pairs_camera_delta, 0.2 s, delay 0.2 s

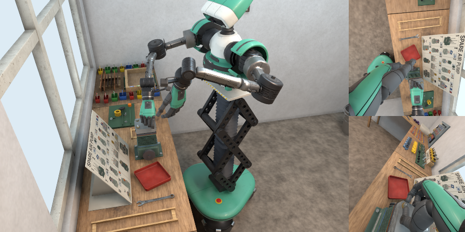R -109 53 1472, 4 83 56, 2 56 -83, 3, tips 18 33 106, 19 58 108, 6 44 72, -10 40 64, -21 39 58. L -54 -62 1178, -62 0 78, -27 -94 -22, 10, tips 69 -88 87, 29 -109 120, 5 -116 127, -18 -110 121, -41 -93 104. Base. Camera 1057, -4 -83 -56

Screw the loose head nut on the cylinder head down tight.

R: position x=-1 y=+0 z=+1 rotation rx=+1.5 ry=+34.1 rz=+23.0 grip=-3 thumb thumb_x=+1 thumb_y=+10 thumb_z=-5 index index_x=+2 index_y=-11 index_z=-7 middle middle_x=+0 middle_y=+0 middle_z=-4 ring ring_x=+0 ring_y=+0 ring_z=-4 little little_x=+1 little_y=+1 little_z=-4 | L: position x=+0 y=+0 z=+0 grip=-1 thumb thumb_x=-1 thumb_y=+1 thumb_z=+0 index index_x=+0 index_y=+0 index_z=+0 middle middle_x=+0 middle_y=+0 middle_z=+0 ring ring_x=+0 ring_y=+0 ring_z=+0 little little_x=+0 little_y=+0 little_z=+0 | base forward=+0 left=+0 turn_left=+0.0
